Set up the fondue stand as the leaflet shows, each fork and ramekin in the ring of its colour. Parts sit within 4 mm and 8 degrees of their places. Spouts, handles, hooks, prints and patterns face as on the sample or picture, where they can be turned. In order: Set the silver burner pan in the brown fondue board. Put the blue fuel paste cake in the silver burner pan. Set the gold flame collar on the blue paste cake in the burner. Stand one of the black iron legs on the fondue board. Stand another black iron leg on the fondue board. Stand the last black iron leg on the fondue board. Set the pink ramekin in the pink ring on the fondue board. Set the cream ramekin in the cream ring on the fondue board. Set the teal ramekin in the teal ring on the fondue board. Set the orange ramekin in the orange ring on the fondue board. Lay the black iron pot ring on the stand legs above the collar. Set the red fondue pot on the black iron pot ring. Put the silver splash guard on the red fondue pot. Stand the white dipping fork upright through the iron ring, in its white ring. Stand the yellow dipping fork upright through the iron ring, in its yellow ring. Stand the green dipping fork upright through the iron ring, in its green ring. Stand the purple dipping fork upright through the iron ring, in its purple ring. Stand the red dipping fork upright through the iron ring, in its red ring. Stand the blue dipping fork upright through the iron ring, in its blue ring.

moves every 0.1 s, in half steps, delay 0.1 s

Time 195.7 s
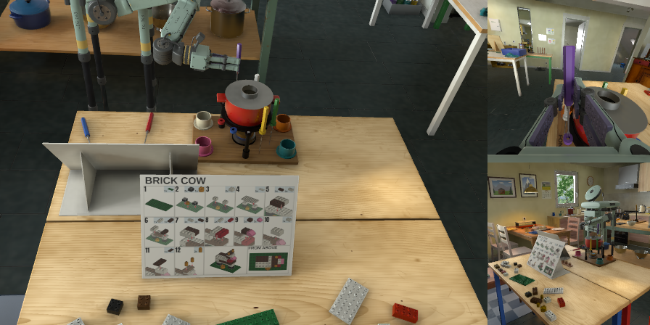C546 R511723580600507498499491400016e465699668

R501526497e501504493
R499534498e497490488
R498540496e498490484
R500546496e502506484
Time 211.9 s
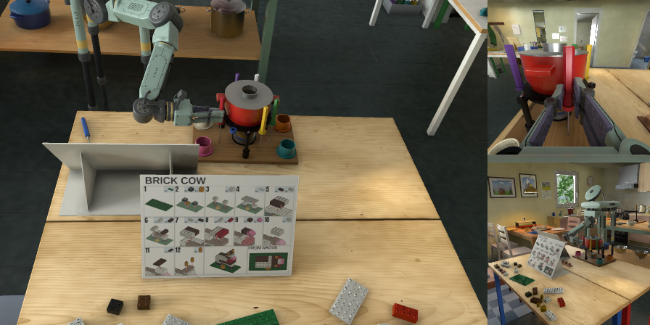C546 R500749542598508516517500401017e448707613

hold
R491498499
R472496496503500501500
R462490492511502506500
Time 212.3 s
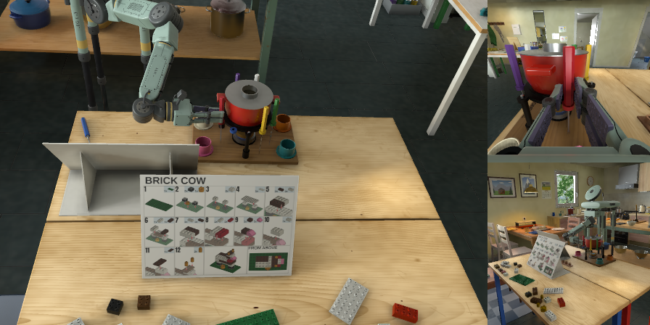C546 R499749542598509517517500401021e448707613

R463482494525504513500
R460476497542506522500
R450476499553510528500
R435484501561514533500
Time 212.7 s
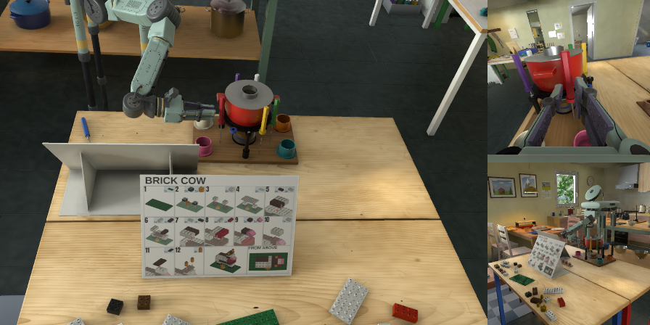C546 R491746541598514516513518403021e446702613

R425492503570520538500
R420502505575524540500
R420510505575528540500
R420516505573532539500
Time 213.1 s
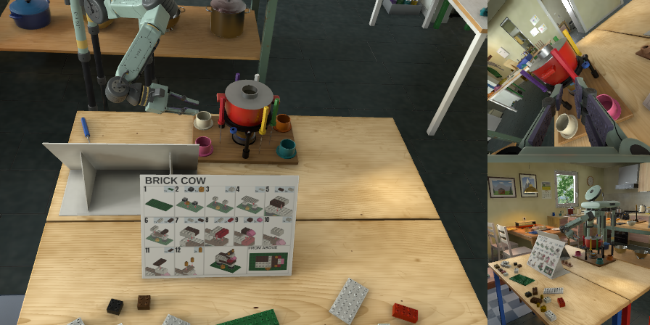C546 R476744541594532514490563423021e443692614

R416516507573538539500
R417516509570542538500
R421516507567544537500
R419520508566548539500
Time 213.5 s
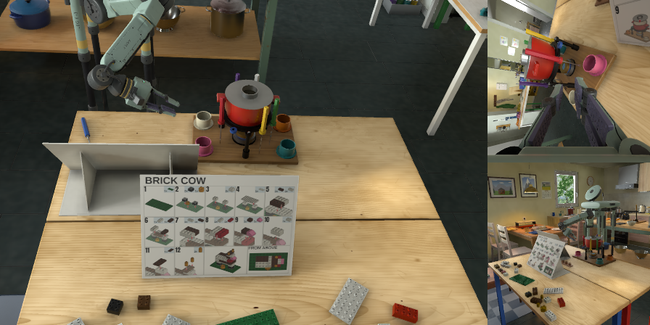C546 R459747543586550511455584469021e440687614

R419518508564550538500
R419516508560554535500
R419516508556558535500
R421518507553562534500
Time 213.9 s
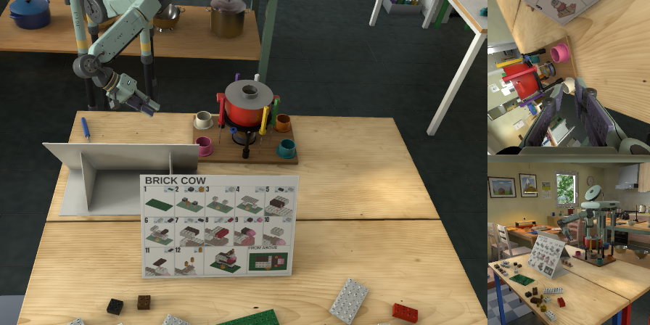C546 R442751544574567509434570528021e439685615

R419518508551566535500
R416518507549570534500
R416516507546572533500
R416516507542574532500e514526496
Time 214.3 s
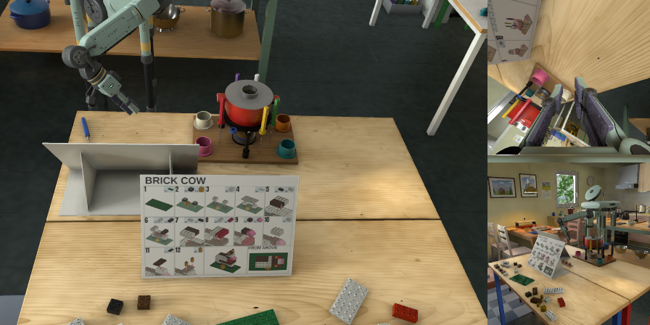C546 R425754546560580504446535577021e440686615

R420516505537574530500
R419518508534578529500
R416518507531582528500
R416520507527584528500
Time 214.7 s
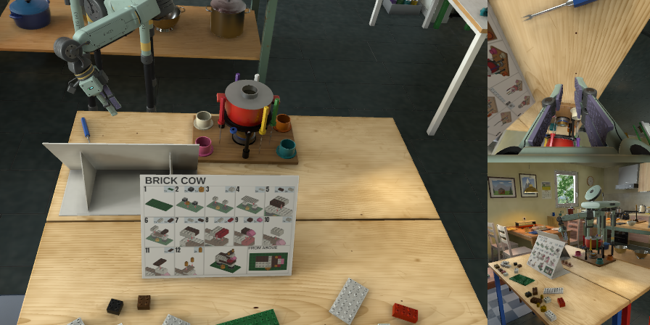C546 R408758548542591501492503600021e442691614

R418524506522584526500
R423532508517584525500
R431542507513582525500
R448550505509578522500
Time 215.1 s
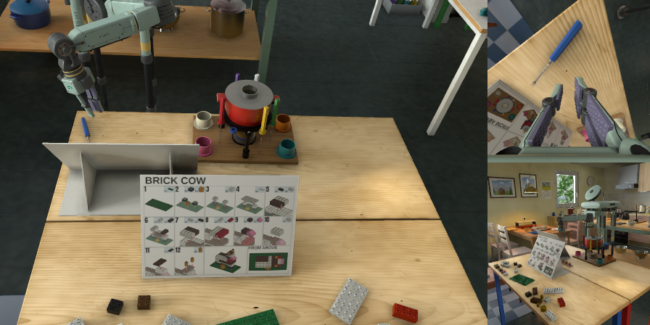C546 R391762549524597496550491586021e444698611

R464552502505568517500
R478550500502558514500
R489546500501544513500
R498532501499526507500
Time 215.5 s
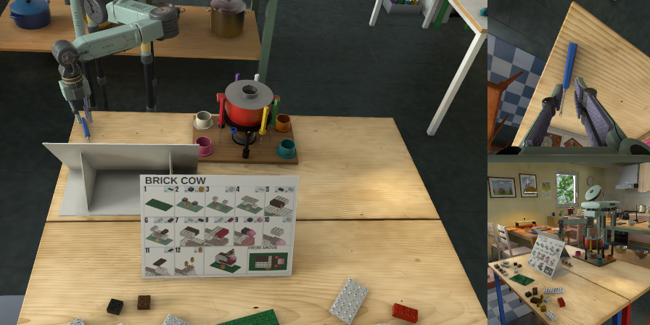C546 R382773550508599493586497551021e448710611

R501514502499512503500
hold
R500500500
hold
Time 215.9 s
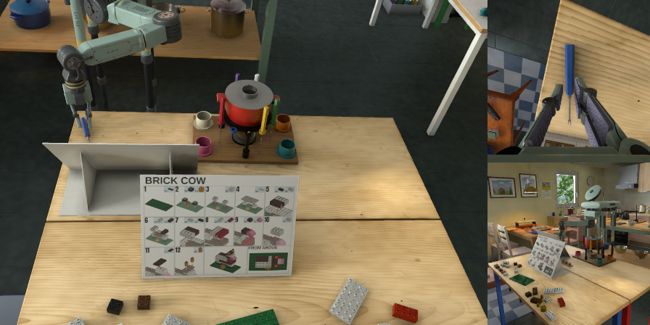C546 R382777550503600492592500539021e450713613

hold
R501510502
R502520504503498501500
R501526502
R500526500500500500500
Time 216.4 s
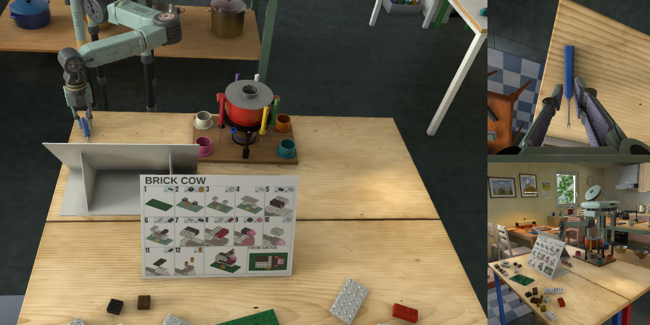C546 R382780550503600493592500540021e450714613

R500524500
R500522500
R500514500
hold
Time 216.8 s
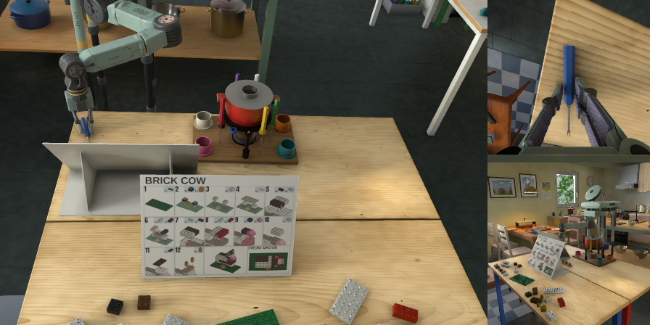C546 R382785550503600492592500540021e450717612

hold
hold
R500500500500500500479
hold
hold
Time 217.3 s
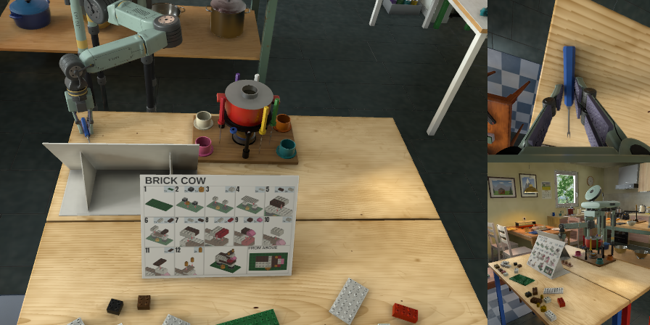C546 R382785550503600492592500540017e450717612

hold
hold
hold
R502492499500494500500
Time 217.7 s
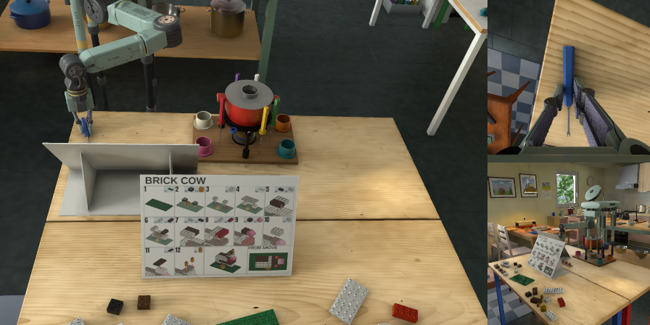C546 R382785550503600492592500540016e450717612

R502478499501486497500
R506464500501474493500
R510452498499458487500
R523444497498442484500
